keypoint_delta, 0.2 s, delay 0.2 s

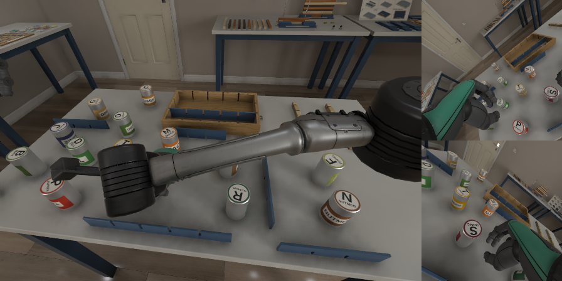R -106 359 231, -4 100 4, 11 -4 99, 17, tips 15 31 124, 24 63 125, 6 62 125, -10 40 66, -21 39 59. L -339 136 250, 0 100 0, -12 0 -99, 17, tips 15 -31 124, 23 -63 125, 6 -63 125, -10 -41 66, -21 -39 59. Base. Head 7 34. Camera 1257, -1 70 72, 100 2 0

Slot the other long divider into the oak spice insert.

R473501432508500498507501489t500500500m499501500r500500500l500500499 L500500500500501496501501505t500500500i501500500r500500500l500500500 B500500500
